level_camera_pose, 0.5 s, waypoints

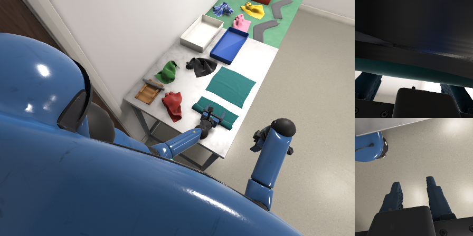R 385 760 222, 0 100 0, 55 0 83, 40. L 232 830 459, 51 38 77, -83 0 55, 88. Base. Head 30 64. Camera 861, 0 90 44, 100 0 0
R596690305500600500555500583040 L558708365551538577417500555088 B500500500 E500500

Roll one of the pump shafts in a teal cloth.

L554706359552538577417500556088
